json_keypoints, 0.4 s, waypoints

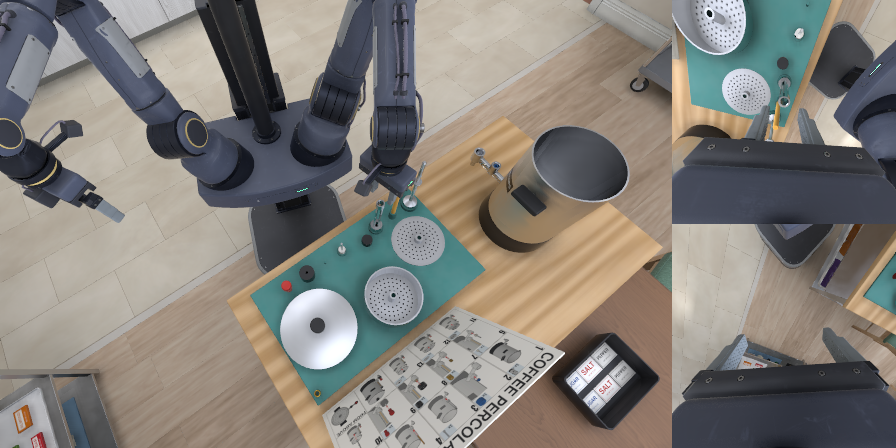R 250 -360 293, 0 0 -100, 64 77 0, 110. L 348 236 210, 0 1 -100, -85 -53 0, 41. Base. Camera 680 55 872, -40 8 -91, 27 96 -3
{"right": {"points": [249.9, -360.2, 413.3, 208.6, -410.1, 293.2, 291.9, -310.2, 293.4]}, "left": {"points": [348.1, 234.0, 329.9, 322.2, 219.3, 209.7, 373.5, 251.8, 210.0]}, "base": [0.0, 0.0, 0.000]}

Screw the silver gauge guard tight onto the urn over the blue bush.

{"right": {"points": [249.8, -360.2, 413.3, 208.5, -410.1, 293.2, 291.7, -310.2, 293.4]}, "left": {"points": [348.6, 234.3, 272.9, 322.9, 217.8, 153.0, 374.0, 250.6, 152.9]}}
